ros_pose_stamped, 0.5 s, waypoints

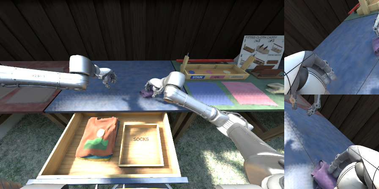R 606 -57 846, 12 14 -98, 82 54 18, 44, tips 14 21 134, 25 81 136, 6 81 136, -12 81 132. L 622 201 908, 10 -4 -99, -93 36 -10, 35, tips 14 -25 135, 25 -76 136, 6 -76 135, -12 -77 132. Base. Head 0 45. Camera 136 1 1303, 70 0 -71, 0 -100 0
right_pose: {position: {x: 0.6062, y: -0.0567, z: 0.8456}, orientation: {x: 0.471, y: 0.877, z: 0.093, w: 0.020}}
right_gripper: {position: 0.0435}
right_thumb: {thumb_x: 0.0138, thumb_y: 0.0212, thumb_z: 0.1340}
right_index: {index_x: 0.0251, index_y: 0.0807, index_z: 0.1357}
right_middle: {middle_x: 0.0064, middle_y: 0.0811, middle_z: 0.1357}
right_ring: {ring_x: -0.0115, ring_y: 0.0810, ring_z: 0.1316}
left_pose: {position: {x: 0.6224, y: 0.2013, z: 0.9081}, orientation: {x: -0.564, y: 0.824, z: -0.044, w: 0.029}}
left_gripper: {position: 0.0351}
left_thumb: {thumb_x: 0.0143, thumb_y: -0.0250, thumb_z: 0.1346}
left_index: {index_x: 0.0252, index_y: -0.0763, index_z: 0.1356}
left_middle: {middle_x: 0.0064, middle_y: -0.0764, middle_z: 0.1353}
left_ring: {ring_x: -0.0118, ring_y: -0.0771, ring_z: 0.1315}
base: {forward: 0.0000, left: 0.0000, turn_left: 0.000}
head: {pan: 0.002, tilt: 0.786}

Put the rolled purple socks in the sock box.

right_pose: {position: {x: 0.6149, y: -0.0507, z: 0.8673}, orientation: {x: 0.471, y: 0.882, z: 0.018, w: -0.023}}
right_gripper: {position: 0.0440}
right_thumb: {thumb_x: 0.0132, thumb_y: 0.0209, thumb_z: 0.1339}
right_index: {index_x: 0.0250, index_y: 0.0808, index_z: 0.1357}
right_middle: {middle_x: 0.0063, middle_y: 0.0813, middle_z: 0.1356}
right_ring: {ring_x: -0.0115, ring_y: 0.0812, ring_z: 0.1315}
left_pose: {position: {x: 0.6223, y: 0.2013, z: 0.9082}, orientation: {x: -0.564, y: 0.824, z: -0.044, w: 0.028}}
left_gripper: {position: 0.0352}
left_thumb: {thumb_x: 0.0144, thumb_y: -0.0248, thumb_z: 0.1346}
head: {pan: -0.001, tilt: 0.784}
